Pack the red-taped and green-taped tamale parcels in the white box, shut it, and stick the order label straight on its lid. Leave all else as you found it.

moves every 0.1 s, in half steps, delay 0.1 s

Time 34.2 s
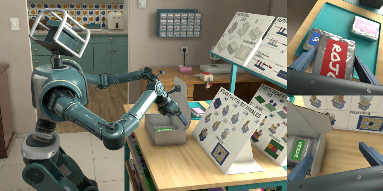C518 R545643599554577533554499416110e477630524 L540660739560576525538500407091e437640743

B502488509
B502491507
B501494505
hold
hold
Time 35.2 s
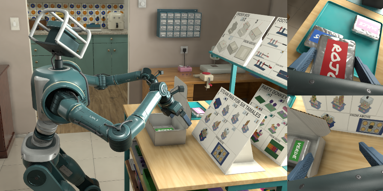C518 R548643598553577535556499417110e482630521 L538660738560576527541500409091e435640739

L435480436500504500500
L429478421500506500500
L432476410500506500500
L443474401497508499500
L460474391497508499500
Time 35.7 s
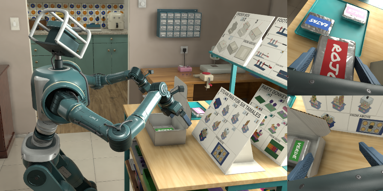C518 R548643598553577535556499417110e482630521 L521655718561575524536501407091e428640743

L476478387498508501500
L496484382500510500500
L510488378500510500500e575494450
L524494382500508500500e578472448
L534500383500508500500e576464444
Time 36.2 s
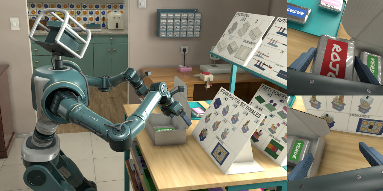C518 R548643598553578535556499417110e482630521 L519651687563575519529500404091e442641734

L540506386498508501500e571470435
L544512389498510501500e565472430
L544516396500508500500e554486429
L541518407499506498500e545498425
L533516425499506498500e530502441
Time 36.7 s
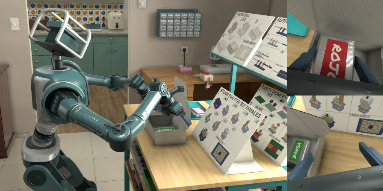C518 R548643598553577535556499417110e482630521 L530654658564576515522501402091e460634716

L524510449
L513504474
hold
hold
hold
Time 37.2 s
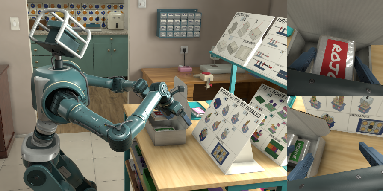C518 R548643598553577535556499417110e482630521 L534656649564575513520500402091e465634706

L505518504500498500500
L508538507498496501500
L508552507498496501500
L505556504
L501554502
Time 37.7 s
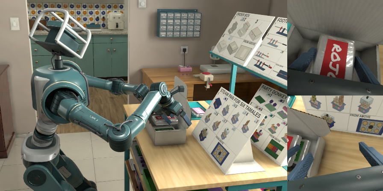C518 R548643598553577535556499417110e482630521 L536665650564576514523499403091e464637706

L498548501
L498534501
L500522500
L500508500
hold
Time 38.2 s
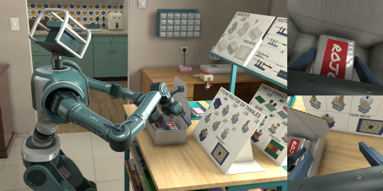C518 R548643598553577535556499417110e482630521 L536675650564576514523499403091e462642706

hold
hold
hold
L501500497
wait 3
L500500500500498500519
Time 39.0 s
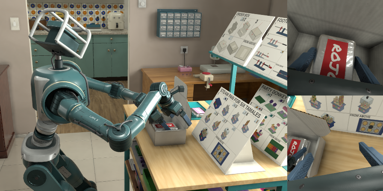C518 R548643598553577535556499417110e482630521 L536675650564576514523499403091e462643705

hold
hold
hold
hold
hold
R506498499500494500500 L498488501
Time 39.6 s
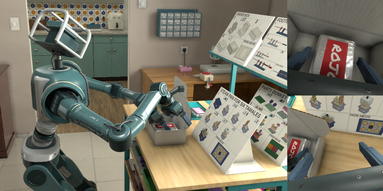C518 R548643598553577535556499417110e482630521 L536675650564576515524499403110e462643705

R520492498502486499500 L498466501
R532486500504474500500 L493442500500502500500
R539482503504462500500 L481424499501504502500
R537480508503454498500 L472416516501518502500
R530478515505448497500 L472416544502540503500
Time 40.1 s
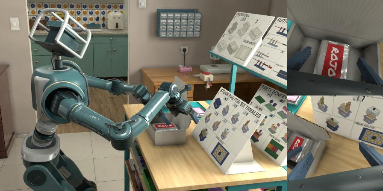C518 R555640598543576548574500432110e483629522 L533661650564576513520500402110e464638706

R521476520506446499500 L473416564501556506500
R511474523506448499500 L472410567501564506500
R504476523505448497500 L470406564500566504500
R500474521507450496500 L472404563498566504500
R498474517505454497500 L481412567495566503500
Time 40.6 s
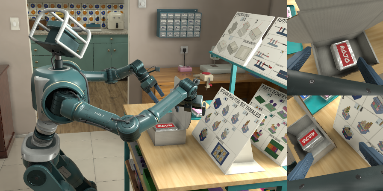C518 R558633604516573566597501475110e490626533 L525637666559578480467500406110e452627729

R498476513503462498500 L492422574493568500500
R499480510503470498500 L511446582493566495500
R497486506502478499500 L531478589492564493500
R498492504502486499500 L546508587493556492500
R501498502500494500500 L550530575493544492500
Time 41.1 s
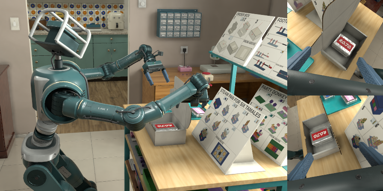C518 R558628607497571571600500505110e495620544 L527622687537574444419497442110e445622737

R500500500 L544536555497530495500
L533530541500518496500
L521518525501510497500
L509508511
hold
